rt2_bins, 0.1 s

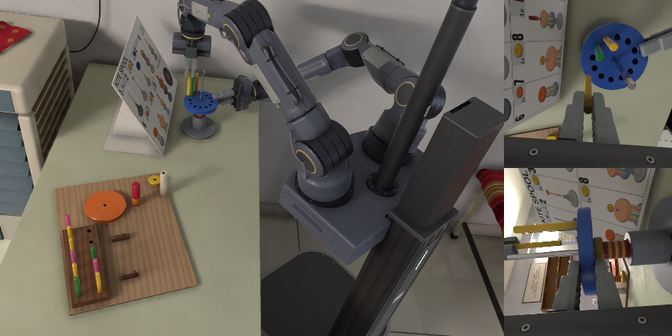R 577 110 110, 18 98 0, 1 0 -100, 14. L 596 210 237, 1 0 -100, -61 -79 0, 8. Base. Camera -441 1001 1100, 49 -54 -69, -64 -75 14

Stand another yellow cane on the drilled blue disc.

0 128 128 128 128 128 128 255 131 124 125 128 128 128 255 128 128 128
